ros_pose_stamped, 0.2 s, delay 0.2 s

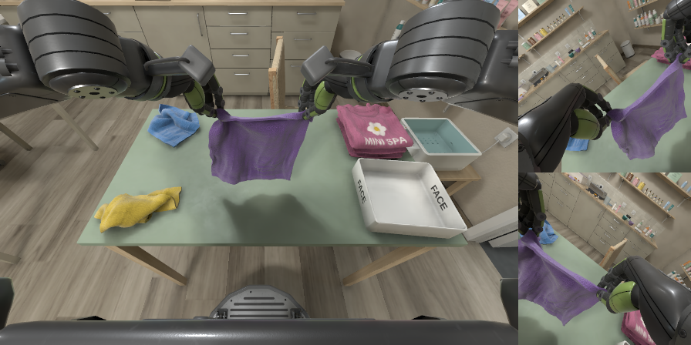R 431 -97 285, 22 16 -96, 95 19 25, 0, tips 17 45 122, 21 59 126, 4 54 124, -12 52 122, -27 53 109. L 431 92 286, 21 -17 -96, -94 23 -25, 0, tips 17 -49 121, 26 -61 126, 5 -49 122, -13 -51 121, -27 -53 109. Base. Head 0 52. Camera 97 0 522, 62 0 -79, 0 -100 0
right_pose: {position: {x: 0.4311, y: -0.0967, z: 0.2850}, orientation: {x: 0.624, y: 0.769, z: 0.133, w: 0.038}}
right_gripper: {position: 0.0000}
right_thumb: {thumb_x: 0.0172, thumb_y: 0.0445, thumb_z: 0.1224}
right_index: {index_x: 0.0211, index_y: 0.0588, index_z: 0.1259}
right_middle: {middle_x: 0.0038, middle_y: 0.0541, middle_z: 0.1239}
right_ring: {ring_x: -0.0123, ring_y: 0.0516, ring_z: 0.1217}
right_little: {little_x: -0.0272, little_y: 0.0533, little_z: 0.1091}
left_pose: {position: {x: 0.4309, y: 0.0922, z: 0.2856}, orientation: {x: -0.607, y: 0.783, z: -0.132, w: 0.034}}
left_gripper: {position: 0.0000}
left_thumb: {thumb_x: 0.0166, thumb_y: -0.0492, thumb_z: 0.1206}
left_index: {index_x: 0.0258, index_y: -0.0607, index_z: 0.1262}
left_middle: {middle_x: 0.0046, middle_y: -0.0490, middle_z: 0.1223}
left_ring: {ring_x: -0.0127, ring_y: -0.0508, ring_z: 0.1214}
left_little: {little_x: -0.0273, little_y: -0.0528, little_z: 0.1095}
base: {forward: 0.0000, left: 0.0000, turn_left: 0.000}
head: {pan: -0.001, tilt: 0.906}

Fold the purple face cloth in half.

right_pose: {position: {x: 0.4311, y: -0.0969, z: 0.2851}, orientation: {x: 0.624, y: 0.769, z: 0.133, w: 0.038}}
right_gripper: {position: 0.0003}
right_thumb: {thumb_x: 0.0194, thumb_y: 0.0708, thumb_z: 0.1081}
right_index: {index_x: 0.0197, index_y: 0.0385, index_z: 0.1176}
right_middle: {middle_x: 0.0045, middle_y: 0.0480, middle_z: 0.1210}
right_little: {little_x: -0.0271, little_y: 0.0532, little_z: 0.1091}
left_pose: {position: {x: 0.4309, y: 0.0921, z: 0.2857}, orientation: {x: -0.607, y: 0.783, z: -0.132, w: 0.034}}
left_thumb: {thumb_x: 0.0191, thumb_y: -0.0702, thumb_z: 0.1086}
left_index: {index_x: 0.0201, index_y: -0.0389, index_z: 0.1171}
left_middle: {middle_x: 0.0047, middle_y: -0.0466, middle_z: 0.1212}
left_ring: {ring_x: -0.0127, ring_y: -0.0507, ring_z: 0.1214}
left_little: {little_x: -0.0271, little_y: -0.0532, little_z: 0.1095}
